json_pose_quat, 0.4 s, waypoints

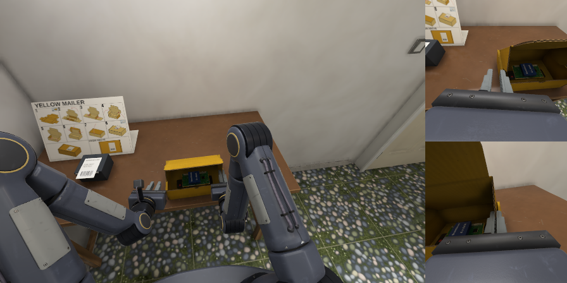R 514 -111 102, 99 -1 -14, -1 -100 -3, 2. L 463 152 145, 88 -8 -48, -11 -99 -4, 16. Base. Camera 54 -10 765, 70 -10 -71, -13 -99 0
{"right": {"position": [0.514, -0.111, 0.102], "rotation": [0.008, -0.755, 0.015, -0.656], "gripper": 0.002}, "left": {"position": [0.463, 0.152, 0.145], "rotation": [0.012, 0.857, -0.060, 0.511], "gripper": 0.016}, "base": [0.000, 0.000, 0.000]}

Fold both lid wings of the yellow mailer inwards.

{"right": {"position": [0.515, -0.111, 0.102], "rotation": [0.005, -0.756, 0.015, -0.654], "gripper": 0.000}, "left": {"position": [0.463, 0.173, 0.194], "rotation": [0.025, 0.886, -0.270, 0.377]}, "base": [-0.001, 0.000, 0.000]}
